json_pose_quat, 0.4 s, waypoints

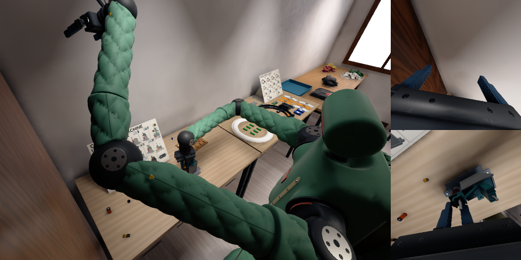R 647 -86 120, 0 0 -100, -59 -81 0, 19. L 1008 76 789, 87 18 -47, 7 -97 -24, 110. Base. Camera 297 570 950, 33 -73 -60, -89 -46 6
{"right": {"position": [0.647, -0.086, 0.120], "rotation": [0.001, 0.952, -0.308, 0.000], "gripper": 0.019}, "left": {"position": [1.008, 0.076, 0.789], "rotation": [0.121, -0.855, 0.030, -0.503], "gripper": 0.110}, "base": [0.000, 0.000, 0.000]}

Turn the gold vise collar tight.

{"right": {"position": [0.651, -0.083, 0.120], "rotation": [0.001, 0.772, -0.636, 0.002], "gripper": 0.015}, "left": {"rotation": [0.120, -0.856, 0.030, -0.503]}}
